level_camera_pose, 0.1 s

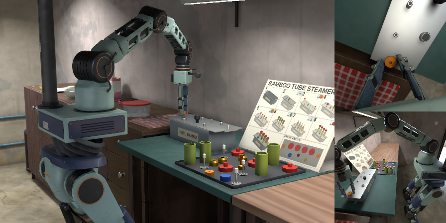R 67 384 2229, 0 100 0, -35 -1 -94, 39. Base. Camera 1283, 0 17 98, 100 1 0
R517596807500600500465499406039 B500500500

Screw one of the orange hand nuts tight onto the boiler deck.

R517596807500600500512500401039
